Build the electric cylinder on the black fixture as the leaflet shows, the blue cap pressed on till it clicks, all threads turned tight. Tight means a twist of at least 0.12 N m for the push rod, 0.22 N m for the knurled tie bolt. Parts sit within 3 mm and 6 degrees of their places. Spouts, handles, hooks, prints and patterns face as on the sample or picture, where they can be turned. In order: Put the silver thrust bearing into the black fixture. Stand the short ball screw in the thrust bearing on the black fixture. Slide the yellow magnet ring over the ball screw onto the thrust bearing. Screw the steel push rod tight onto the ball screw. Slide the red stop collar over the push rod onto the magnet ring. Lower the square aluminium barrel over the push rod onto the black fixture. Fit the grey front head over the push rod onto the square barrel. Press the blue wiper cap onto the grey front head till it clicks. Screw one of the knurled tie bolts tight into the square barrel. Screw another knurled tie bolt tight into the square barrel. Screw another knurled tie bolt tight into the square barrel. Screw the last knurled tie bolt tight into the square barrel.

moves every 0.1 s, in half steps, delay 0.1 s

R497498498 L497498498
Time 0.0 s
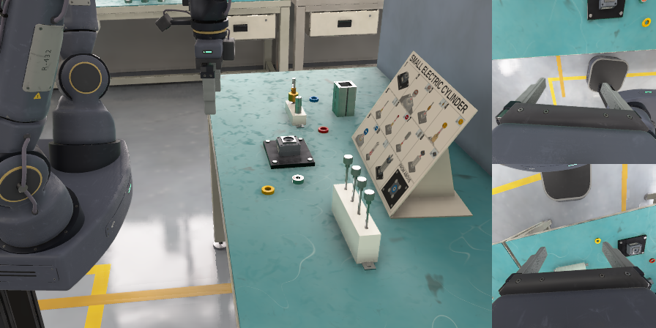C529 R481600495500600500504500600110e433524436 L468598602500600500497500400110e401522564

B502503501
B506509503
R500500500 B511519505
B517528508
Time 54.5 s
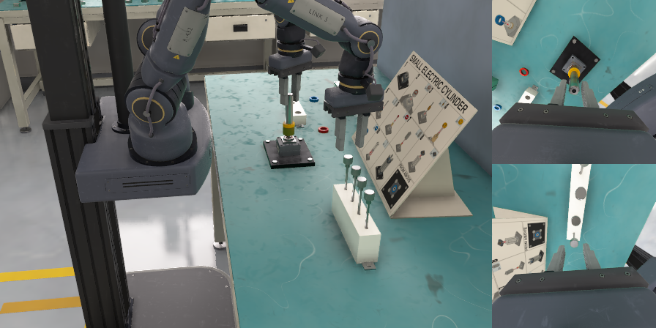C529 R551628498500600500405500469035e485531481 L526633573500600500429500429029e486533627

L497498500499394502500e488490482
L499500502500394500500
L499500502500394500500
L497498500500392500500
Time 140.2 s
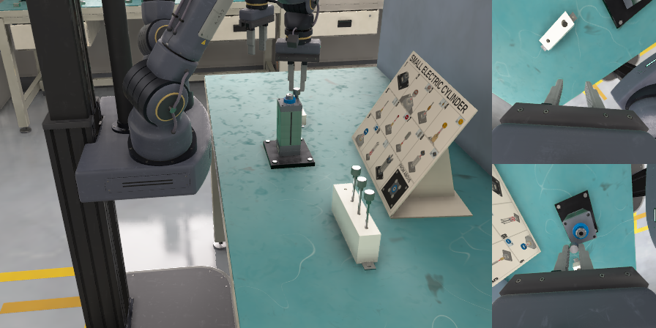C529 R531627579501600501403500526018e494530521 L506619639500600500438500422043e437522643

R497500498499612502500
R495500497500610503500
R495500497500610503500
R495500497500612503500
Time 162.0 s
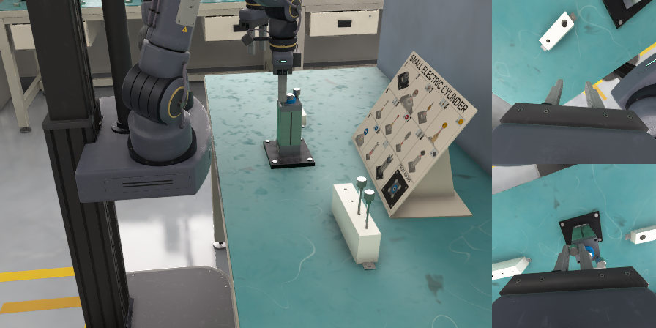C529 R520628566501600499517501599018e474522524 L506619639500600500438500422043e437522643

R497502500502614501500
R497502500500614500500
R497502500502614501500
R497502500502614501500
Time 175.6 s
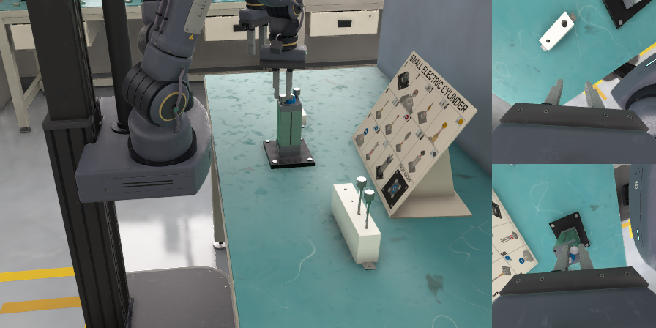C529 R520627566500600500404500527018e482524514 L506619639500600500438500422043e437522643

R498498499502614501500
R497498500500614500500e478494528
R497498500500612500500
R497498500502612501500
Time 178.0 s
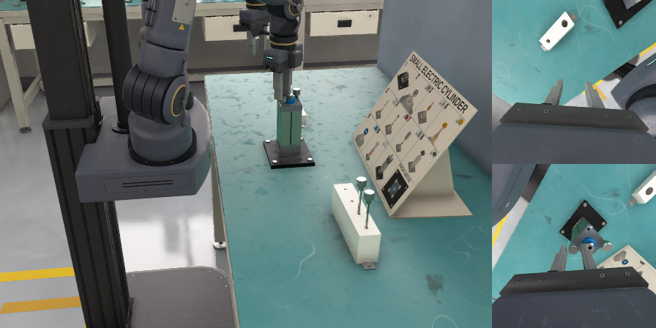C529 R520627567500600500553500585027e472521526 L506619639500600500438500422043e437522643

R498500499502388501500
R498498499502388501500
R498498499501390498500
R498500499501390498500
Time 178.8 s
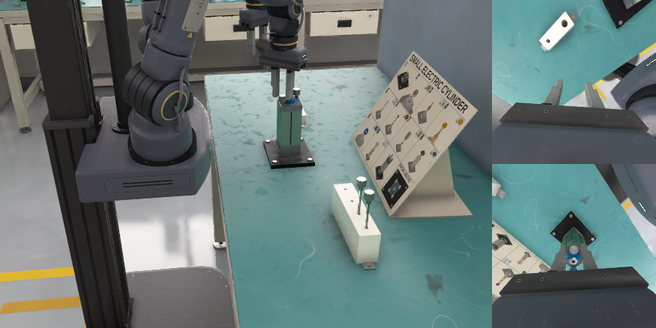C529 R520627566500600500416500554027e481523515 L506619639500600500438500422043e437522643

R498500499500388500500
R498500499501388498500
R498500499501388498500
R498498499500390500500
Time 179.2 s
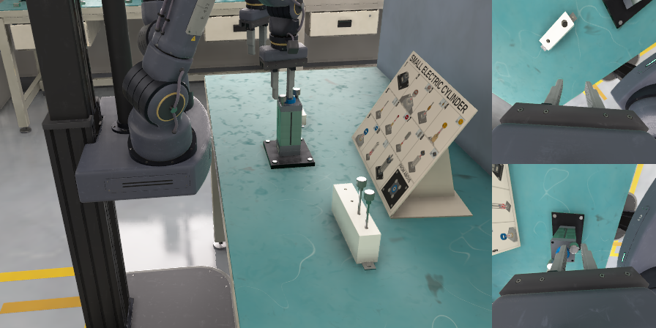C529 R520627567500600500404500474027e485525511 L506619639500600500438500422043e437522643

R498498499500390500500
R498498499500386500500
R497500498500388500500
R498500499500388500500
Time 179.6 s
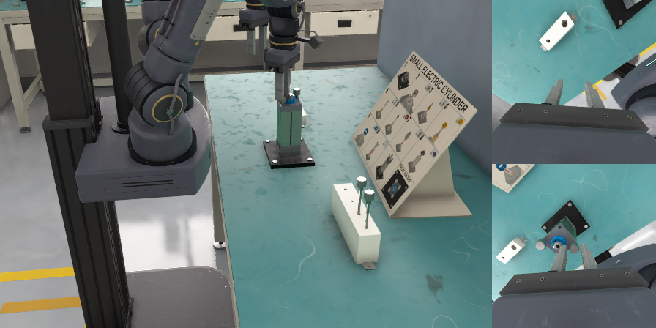C529 R520627566500600500464500407027e489527507 L506619639500600500438500422043e437522643

R498500499500388500500
R498498499501390498500
R497498498501396498483
R497500498500432500500
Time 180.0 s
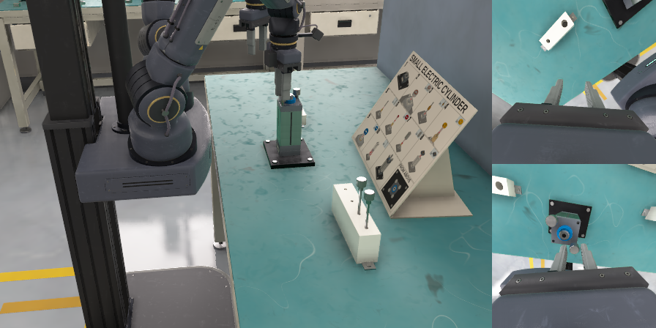C529 R520627566500600500544500410027e493530503 L506619639500600500438500422043e437522643

R498500499500472500500
R500498500500494500500
hold
hold
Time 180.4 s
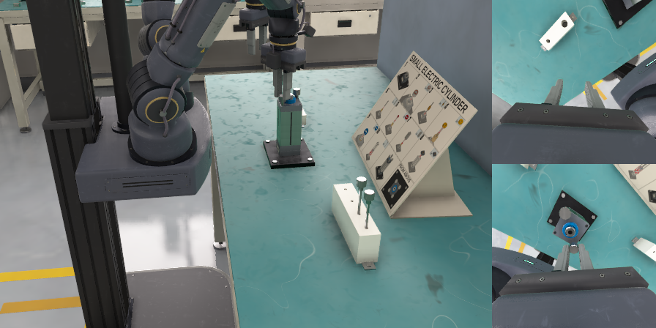C529 R520627566500600500570500428018e495531502 L506619639500600500438500422043e437522643

hold
hold
R497498500502548501500e487490511
R497498500500594500500
R497498500500610500500
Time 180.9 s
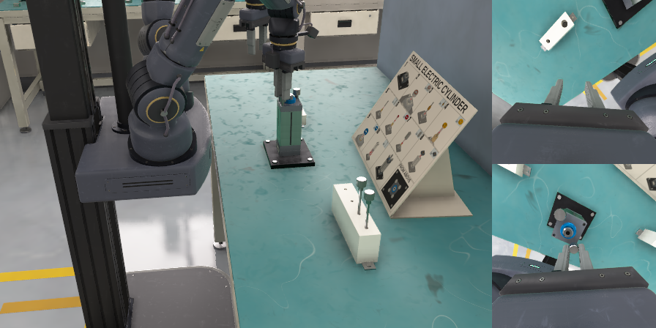C529 R520627566500600500551500414018e494530503 L506618639500600500438500422043e437522643

R497498500500612500500
R498498499500612500500
R498498499500612500500
R498498499500612500500
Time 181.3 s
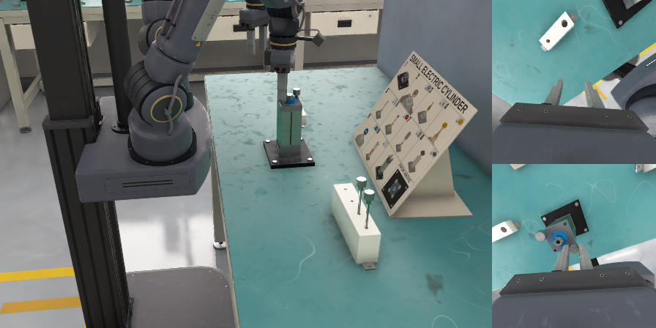C529 R520627566500600500472500404018e490527507 L506619639500600500438500422043e437522643

R498498499500612500500
R498498499500612500500
R498498499500614500500
R497498498500612500500
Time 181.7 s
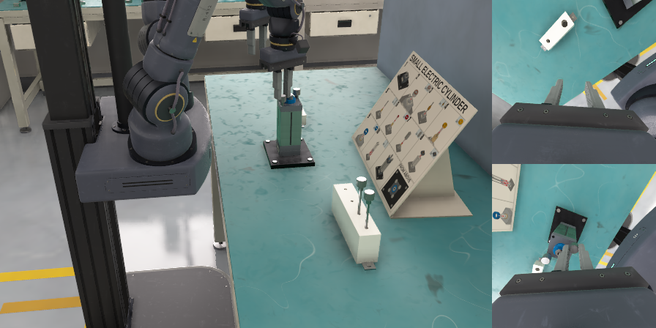C529 R520627567500600500410500457018e486525510 L506619639500600500438500422043e437522643

R497498498500610500500
R497498498500610500500
R497498498499614502500
R497498498499612502500e479492527
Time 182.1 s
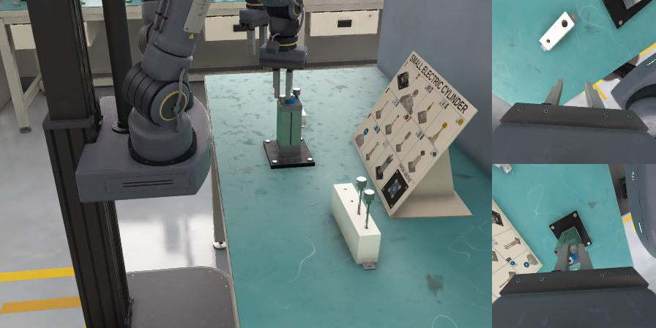C529 R520627567500600500407500537018e482524514 L506619639500600500438500422043e437522643

R497498498500614500500
R497498498500610500500
R497498498499610502500
R497498498499612502500
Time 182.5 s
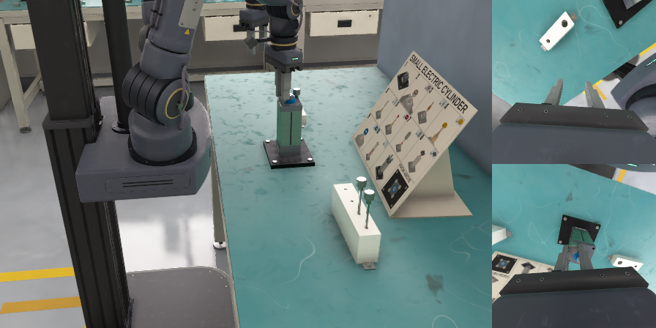C529 R520627566500600500465500594018e477522519 L506619639500600500438500422043e437522643

R496498499500614500500
R496498499500610500500
R496498499500612500500
R496498499502612501500
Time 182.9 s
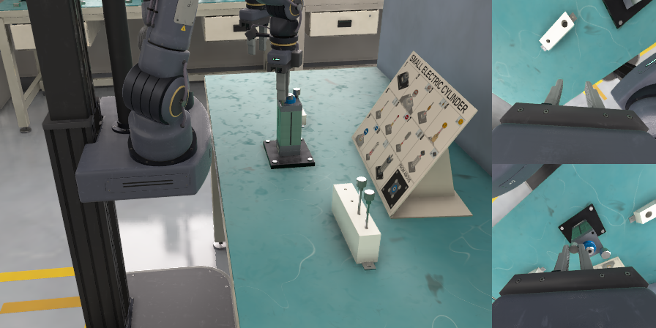C529 R520627566500600500546500589018e473521524 L506619639500600500438500422043e437522643

R496498499502610501500
R496498499500610500500
R496498499500610500500
R497498500500612500500e471506544
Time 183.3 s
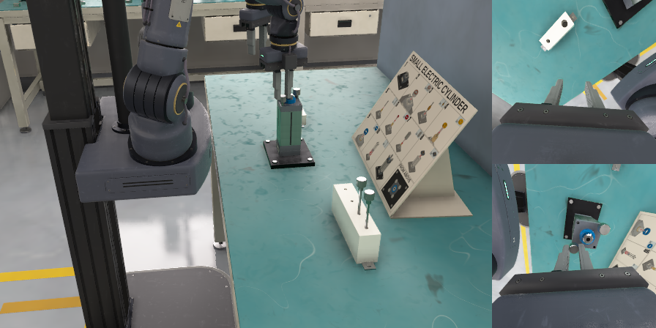C529 R520627566500600500593500536018e469521530 L506619639500600500438500422043e437522643

R497498500500606500510
R497498500500570500500
R497498500500518500500
R498498499500462500500
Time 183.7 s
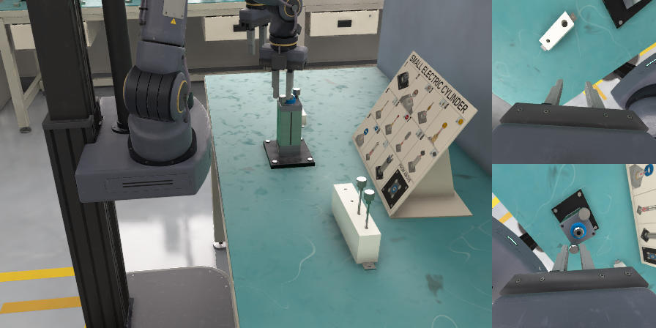C529 R520627566500600500594500466028e463522538 L506619639500600500438500422043e437522643

R498498499500416500500
R500498497500394500500
R498498496500394500500
R497498498500392500500
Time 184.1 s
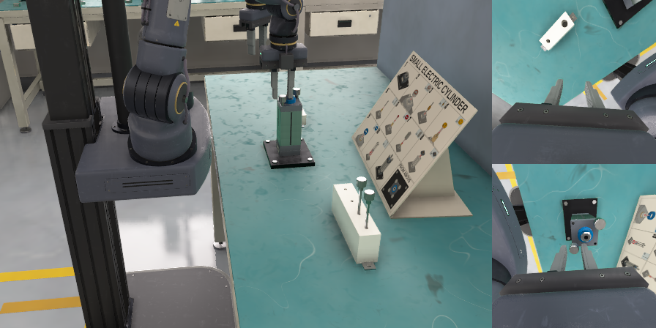C529 R520627566500600500597500525028e467521533 L506619639500600500438500422043e437522643

R498498499500392500500
R498500499500392500500
R498500499500392500500
R497498498500396500500
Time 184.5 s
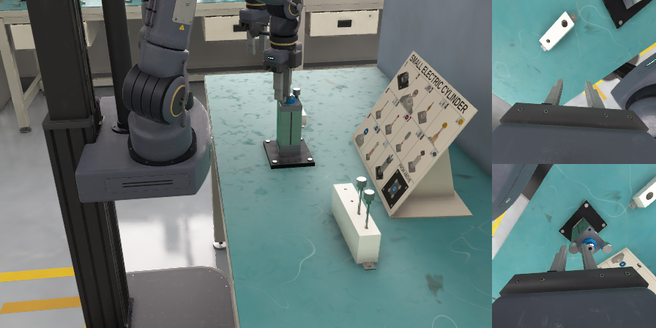C529 R520627567500600500557500582028e472521526 L506619639500600500438500422043e437522643

R497498498500392500500
R498500499502392501500
R498500499502394501500
R500498497500394500500
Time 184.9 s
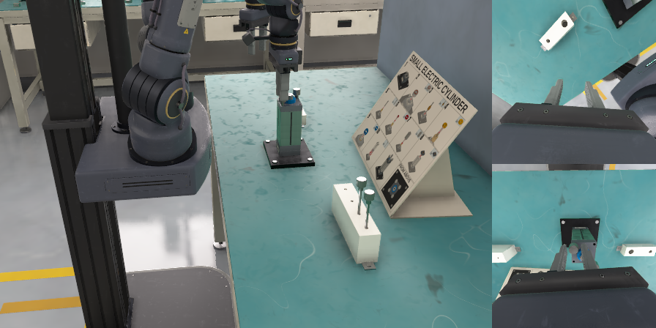C529 R520627567499600500471500596028e477522520 L506619639500600500438500422043e437522643

R498498499501394498500
R498498499501394498500
R498500499500392500500
R498500499500392500500
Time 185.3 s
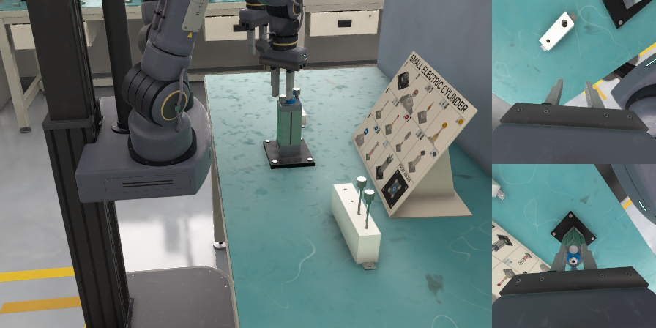C529 R520627566500600500412500547028e481523515 L506619639500600500438500422043e437522643

R498498499500392500500e514506488
R497498498500392500500
R498498499501394498500
R498500499501392498500
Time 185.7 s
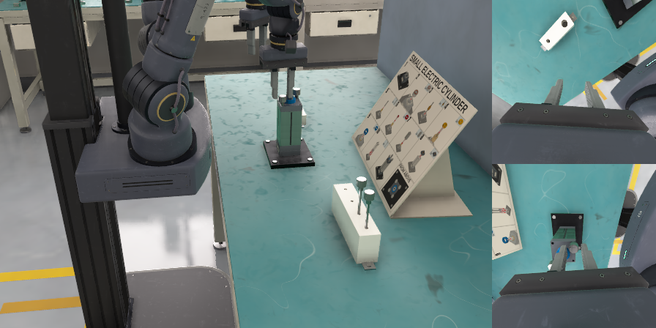C529 R520627566500600500405500468028e484525512 L506619639500600500438500422043e437522643

R498500499500394500500
R497500498500394500500
R498498499500394500500
R498498499500394500500
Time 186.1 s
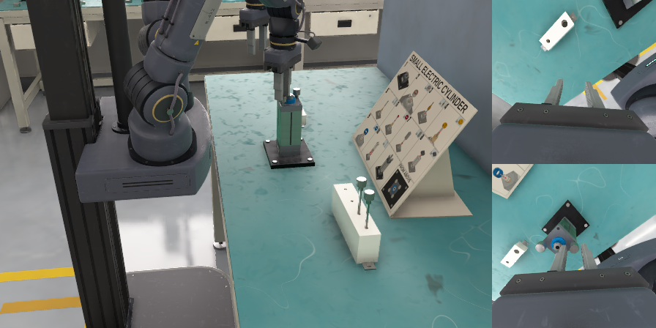C529 R520627566500600500456500410028e488527508 L506619639500600500438500422043e437522643

R498500499500394500500
R497500498500392500500
R498498499501400498482
R498498499501434498500
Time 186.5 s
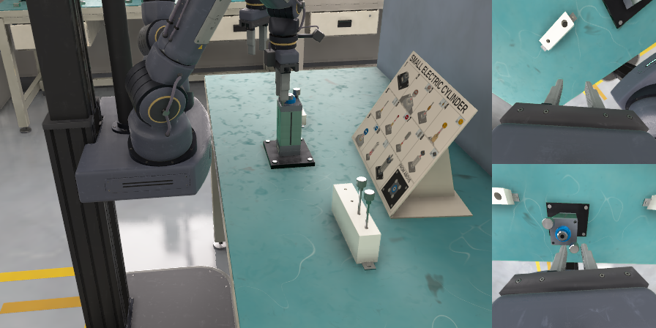C529 R520627566500600500532500405028e492529505 L506619639500600500438500422043e437522643

R498500499500474500500
R498500499500494500500
hold
hold
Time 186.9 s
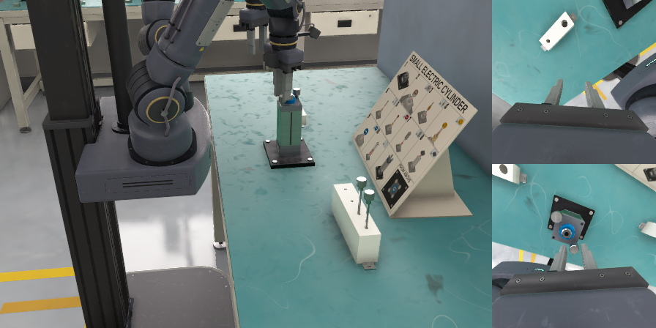C529 R520627566500600500551500414028e494530503 L506619639500600500438500422043e437522643

hold
hold
hold
R498498499500546500500
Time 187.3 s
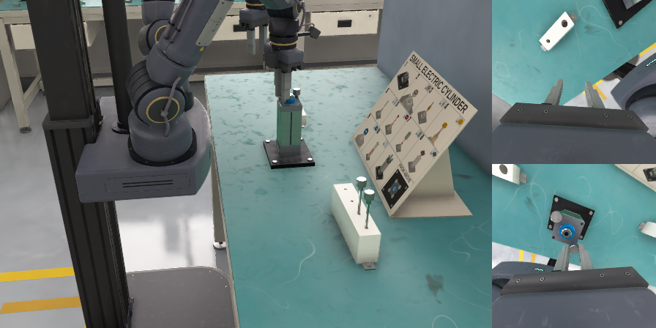C529 R520627566500600500551500414018e493530503 L506619639500600500438500422043e437522643

R498498499502592501500
R498498499502612501500
R497498500500612500500
R497498500500612500500
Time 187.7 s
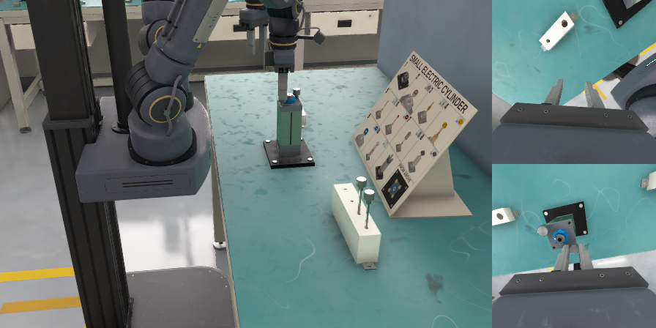C529 R520627566500600500489500401018e491528505 L506619639500600500438500422043e437522643

R498498499502610501500e478486521
R498498499502612501500
R498498499500612500500
R498498499500612500500
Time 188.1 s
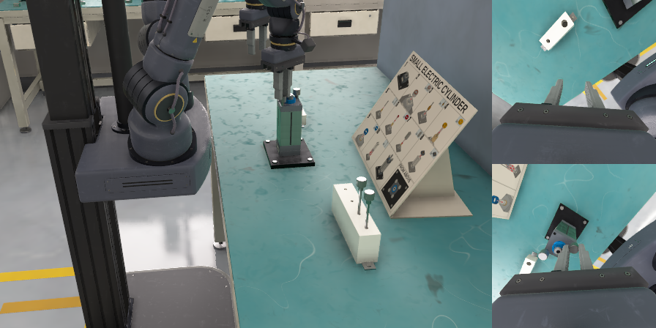C529 R520627566500600500419500441018e486526510 L506619639500600500438500422043e437522643

R498498499500612500500
R498498499500612500500
R498498499500610500500
R498498499500612500500
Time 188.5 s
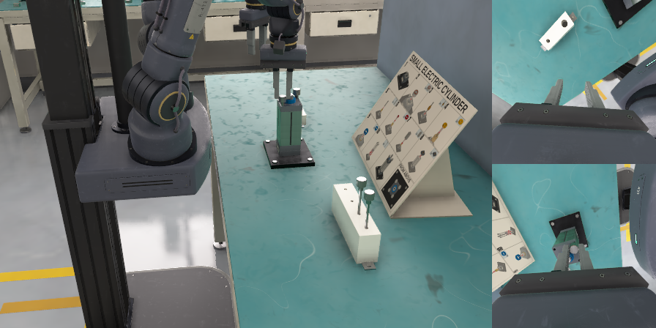C529 R520627566500600500402500520018e483524514 L506619639500600500438500422043e437522643

R498498499500612500500
R497498500500612500500
R497498500500612500500
R497498500500612500500
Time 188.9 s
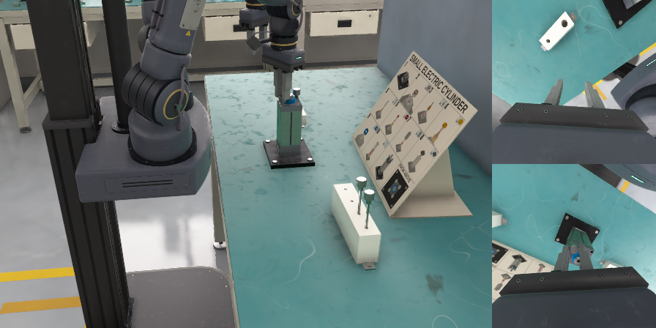C529 R520627566500600500449500586018e479522518 L506619639500600500438500422043e437522643

R497498498500610500500
R497498498500612500500
R498498499500614500500e475498531
R497498500500614500500
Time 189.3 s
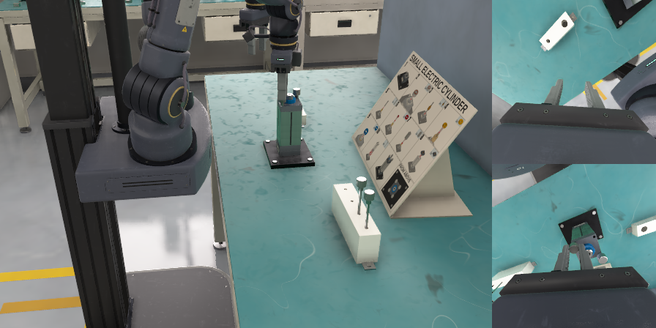C529 R520627566500600500529500596018e475521522 L506619639500600500438500422043e437522643

R497498500500610500500
R497498500502610501500
R497498500502610501500
R497500500500612500500
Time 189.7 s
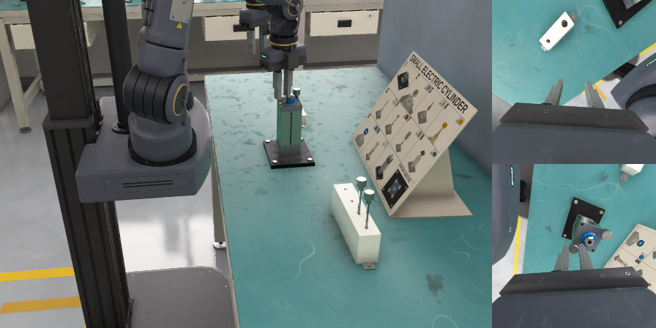C529 R520627566500600500585500552018e469521529 L506619639500600500438500422043e437523643

R497498500500606500510
R498498499500568500509
R498498499500520500500
R498498499500462500500
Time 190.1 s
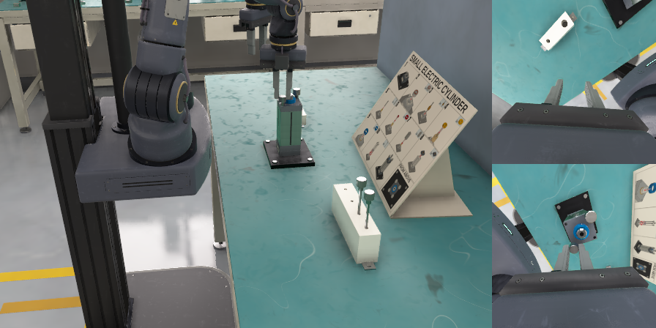C529 R520627566500600500599500484023e465522535 L506619639500600500438500422043e437523643

R497500498500418500500
R498498496500398500500
R497498498500396500500
R498498499500396500500
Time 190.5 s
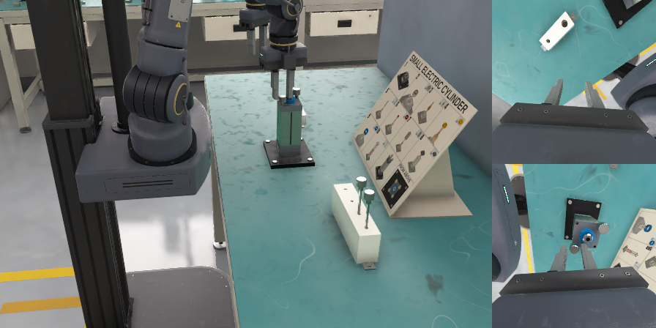C529 R520627566500600500591500541027e468521531 L506619639500600500438500422043e437523643

R498498499500396500500
R498498499500394500500
R498500496500398500500
R497500498500398500500
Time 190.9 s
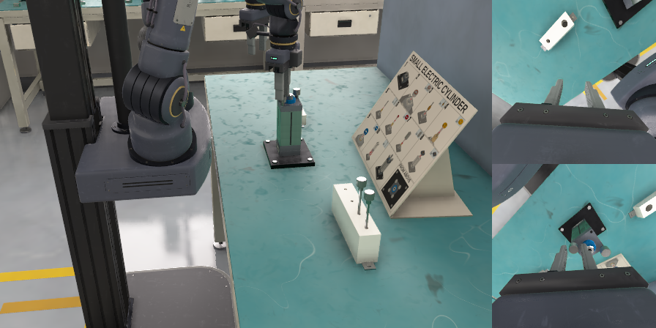C529 R520627567500600500536500593027e473521524 L506619639500600500438500422043e437523643

R498498499502396501500
R498498499500398500500
R500500497500396500500
R498500499500396500500
